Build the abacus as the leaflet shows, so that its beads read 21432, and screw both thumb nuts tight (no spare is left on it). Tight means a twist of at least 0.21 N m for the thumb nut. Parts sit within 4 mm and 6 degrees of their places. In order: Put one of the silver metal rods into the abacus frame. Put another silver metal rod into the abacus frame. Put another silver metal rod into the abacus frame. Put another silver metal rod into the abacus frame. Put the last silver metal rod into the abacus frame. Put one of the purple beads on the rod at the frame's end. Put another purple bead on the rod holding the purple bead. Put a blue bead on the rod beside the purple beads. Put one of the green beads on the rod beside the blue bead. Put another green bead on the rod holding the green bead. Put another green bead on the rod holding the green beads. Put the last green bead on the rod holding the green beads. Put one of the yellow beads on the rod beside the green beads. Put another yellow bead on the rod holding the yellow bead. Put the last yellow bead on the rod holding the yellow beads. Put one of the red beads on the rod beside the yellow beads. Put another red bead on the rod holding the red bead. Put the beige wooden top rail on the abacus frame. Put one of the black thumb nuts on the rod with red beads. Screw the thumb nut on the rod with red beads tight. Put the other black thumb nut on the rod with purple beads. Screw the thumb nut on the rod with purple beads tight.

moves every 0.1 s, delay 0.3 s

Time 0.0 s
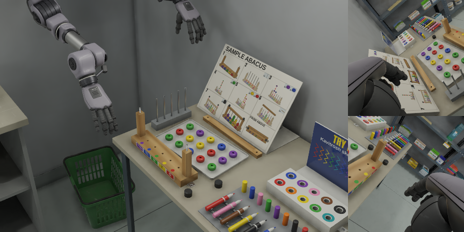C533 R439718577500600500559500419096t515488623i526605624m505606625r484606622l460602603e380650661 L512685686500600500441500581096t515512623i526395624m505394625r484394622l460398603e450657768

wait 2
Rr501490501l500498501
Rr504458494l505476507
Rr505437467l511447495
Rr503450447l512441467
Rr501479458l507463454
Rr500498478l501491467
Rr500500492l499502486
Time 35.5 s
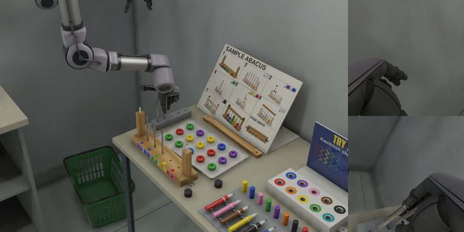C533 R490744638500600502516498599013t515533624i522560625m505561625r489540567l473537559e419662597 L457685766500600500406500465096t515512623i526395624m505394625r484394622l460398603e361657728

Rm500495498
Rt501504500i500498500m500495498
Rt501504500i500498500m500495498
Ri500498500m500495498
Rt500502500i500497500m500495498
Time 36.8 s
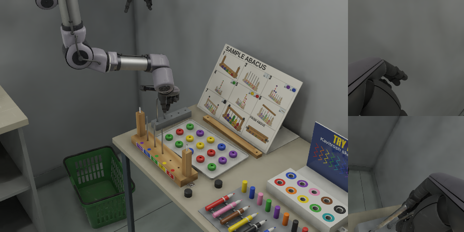C533 R490744638501600502516498599000t516538625i521555625m505547619r489540567l473537559e418662597 L457685766500600500406500465096t515512623i526395624m505394625r484394622l460398603e361657728

R500494501
R500485500
R500475497
R501468487
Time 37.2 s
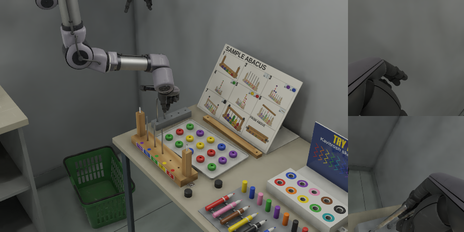C533 R490743638501600502516498599000t516539624i521556625m505547619r489540567l473537559e418662597 L457685766500600500406500465096t515512623i526395624m505394625r484394622l460398603e361657728

R503466474
R504479459500501501500
R505492450500502501500
R506500445500503500500
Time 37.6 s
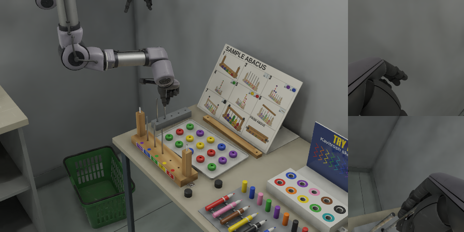C533 R491732634501600502516498599000t516539624i521556625m505547619r489540567l473537559e414661590 L457685766500600500406500465096t515512623i526395624m505394625r484394622l460398603e361657728

R506502446500502500500
R506502446500502500500
R506502446500502500500
R505502445500502500500
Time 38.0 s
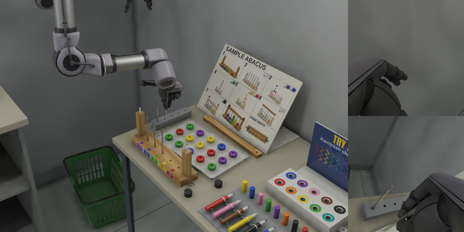C533 R492729617501600502518498598000t516539624i521556625m505547619r489540567l473537559e416658574 L457686766500600500406500465096t515512623i526395624m505394625r484394622l460398603e361657728

R505502447500502500500
R505502448500502500500
R505501450500502500500
R505501458
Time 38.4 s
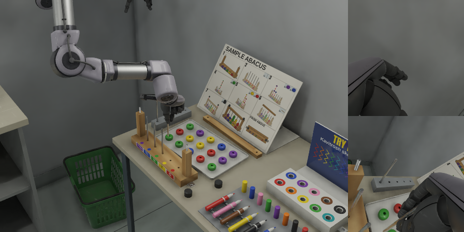C533 R495730594500600502521498598000t516539624i521556625m505547619r489540567l473537559e420648555 L457686766500600500406500465096t515512623i526395624m505394625r484394622l460398603e361657728

R503501470
R502501485
R501500494
hold
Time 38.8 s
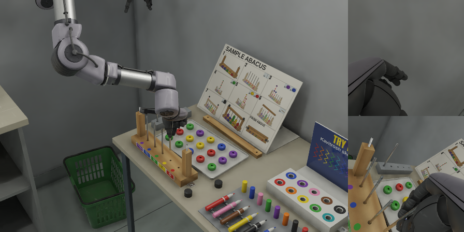C533 R497730574501600502524498597000t516539624i521556625m505547619r489540567l473537559e425639543 L457686766500600500406500465096t515512623i526395624m505394625r484394622l460398603e361657728

hold
hold
hold
R499506501500501500500
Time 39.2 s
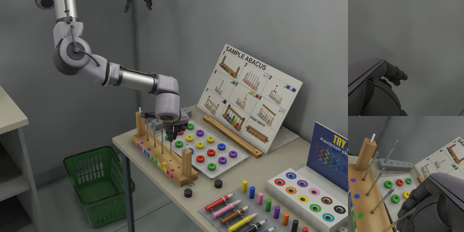C533 R497730570501600502524498597000t516539624i521556625m505547619r489540567l473537559e427638542 L457685766500600500406500465096t515512623i526395624m505394625r484394622l460398603e361657728

R498511501
R498514502
R499513501
R499512500
R500511500
R500509500
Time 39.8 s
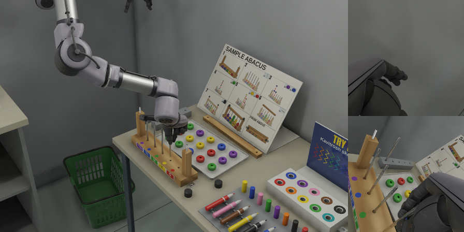C533 R497734570500600502524498597000t516539624i521556625m505547619r489540567l473537559e427640545 L457685766500600500406500465096t515512623i526395624m505394625r484394622l460398603e361657728

R501507500
R501507499
R501508499
R501505500
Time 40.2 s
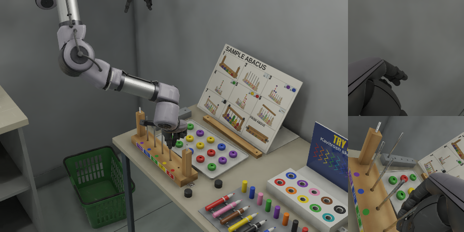C533 R497739570500600502524498597000t516539624i521556625m505547619r489540567l473537559e429643548 L457685766500600500406500465096t515512623i526395624m505394625r484394622l460398603e361657728

hold
hold
R499502500t500499500i500497499
R500505500t500499500i500499500
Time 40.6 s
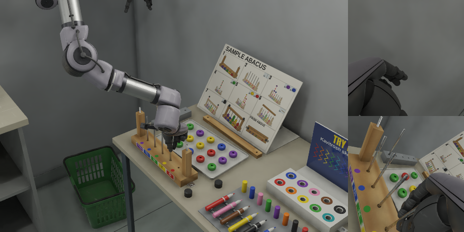C533 R497741570501600502524498597000t516539624i521556625m505547619r489540567l473537559e430645551 L457685766500600500406500465096t515512623i526395624m505394625r484394622l460398603e361657728

R500505500i500501500m500501500
R500504500
Ri500501500m500502501
R500499500t500499500i500501500m500502500
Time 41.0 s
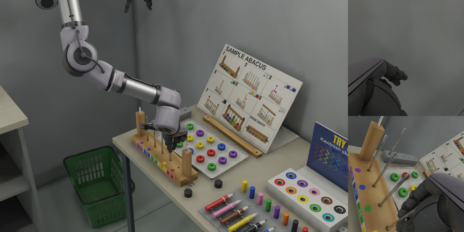C533 R497742570500600502524498597000t515538624i521555625m505547619r489540567l473537559e431645551 L457686766500600500406500465096t515512623i526395624m505394625r484394622l460398603e361657728

R500487500t500497500i500503500m500503500
R500473499t500493500i501506500m500509502
R500457500m500510504
R500450505m500509505
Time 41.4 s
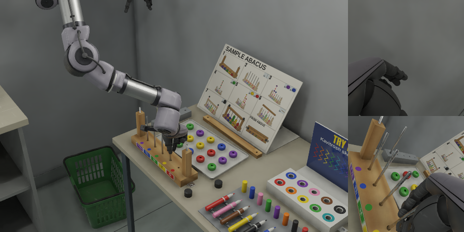C533 R497743570501600502524498597000t515538624i521557625m505549619r489540567l473537559e431645552 L457685766500600500406500465096t515512623i526395624m505394625r484394622l460398603e361657728

R495457521500500499500t500498500m500506504
R491470538500500498500
R487485551500500497500m500502501
R487497555500500496500
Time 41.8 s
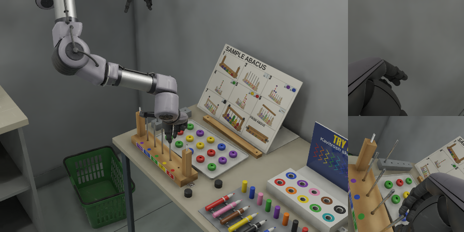C533 R497728571501600501524499597015t515531624i522563625m505559623r489540567l473537559e426636540 L457686766500600500406500465096t515512623i526395624m505394625r484394622l460398603e361657728

R487502557499500496500m500501500
R487502558499500496500
R488502557499500496500
R487502556499500496500
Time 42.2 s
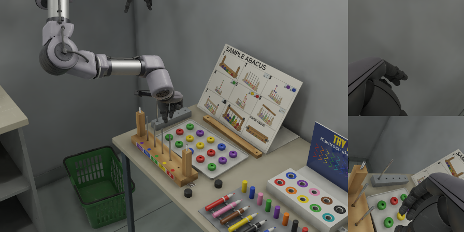C533 R493720589505600500524498597018t515530624i522563625m505563625r489540567l473537559e417639542 L457686766500600500406500465096t515512623i526395624m505394625r484394622l460398603e361657728

R487502556499500496500
R488502553499500496500
R490502543499500497500
R492501533499500498500
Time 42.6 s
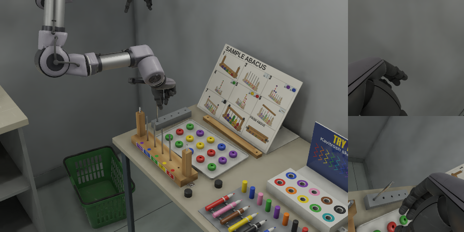C533 R487721613510599499524499597018t515530624i522563625m505563625r489540567l473537559e404654567 L457685766500600500406500465096t515512623i526395624m505394625r484394622l460398603e361657728

R496501517
hold
hold
hold
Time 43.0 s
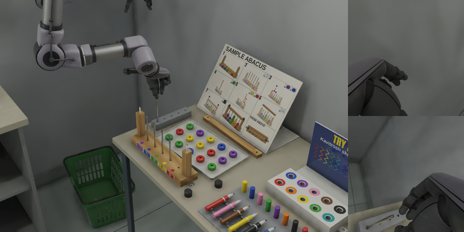C533 R483721631515599498524499597018t515530624i522563625m505563625r489540567l473537559e396659591 L457685766500600500406500465096t515512623i526395624m505394625r484394622l460398603e361657728

R499511500t500502500i500499500m500499500
R499524500r500500499
R499536500t500506498i500497499m500497499r500500498l500500499
R500540500t500501500i500498500m500498500r500500499l500500501
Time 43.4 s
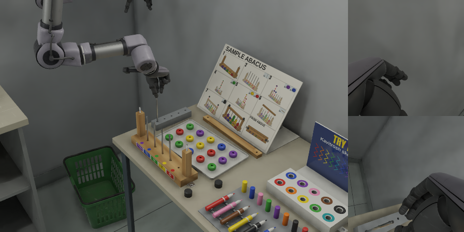C533 R483722632515599497524499597018t515530624i522563625m505563625r489540567l473537559e396659593 L457685766500600500406500465096t515512623i526395624m505394625r484394622l460398603e361657728

R500536500t500503500i500499500m500499500l500501500
R500528500t500506498i500498499m500498499r500500498l500501498
R500515500t500499500i500501500m500500501r500500501l500501500
Rt500497501i500501501m500500501l500500501
